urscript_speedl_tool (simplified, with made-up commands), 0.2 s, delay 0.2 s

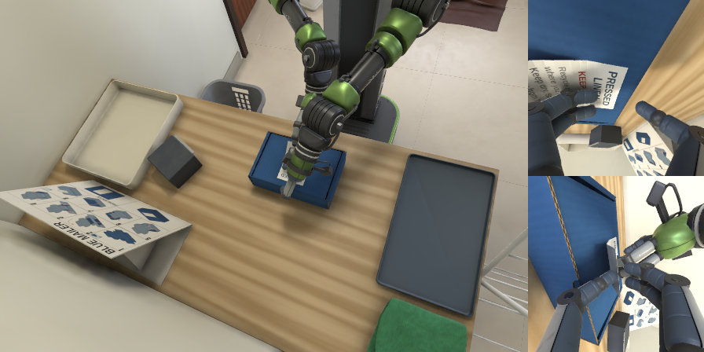R -47 779 428, -36 32 -88, -12 -95 -30, 9, tips 0 -7 143, 12 19 142, -12 19 143. L -96 804 335, -43 90 3, -24 -8 -97, 47, tips 0 33 130, 12 -30 129, -12 -32 131. Base. Camera 884, -17 90 39, 98 19 0

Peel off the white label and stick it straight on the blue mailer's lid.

right: speedl(in_tool([0.000, 0.000, 0.000, 0.00, 0.00, 0.00]), a=5)
right: rq_move(231)
right: set_thumb([0.000, 0.000, 0.000])
right: set_index([0.000, 0.000, 0.000])
right: set_middle([0.000, 0.000, 0.000])
left: speedl(in_tool([0.000, 0.000, 0.000, 0.00, 0.00, 0.00]), a=5)
left: rq_move(148)
left: set_thumb([0.000, 0.000, 0.000])
left: set_index([0.000, -0.006, -0.003])
left: set_middle([0.000, 0.000, 0.000])
set_base([0.000, 0.000, 0.00])
